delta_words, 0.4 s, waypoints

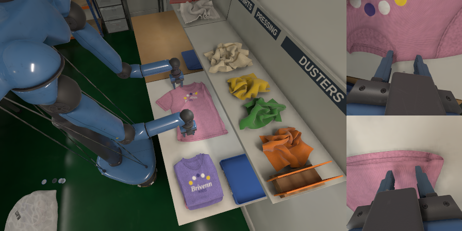R 67 967 443, 9 100 2, -97 9 -21, 47. L 6 967 836, 10 100 2, -96 10 -25, 47. Base. Camera 1002, -3 86 51, 100 3 0

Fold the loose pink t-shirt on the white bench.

R left 2 down 15 cw 1 tipleft 1 L down 16 cw 1 tipleft 1 B500500500
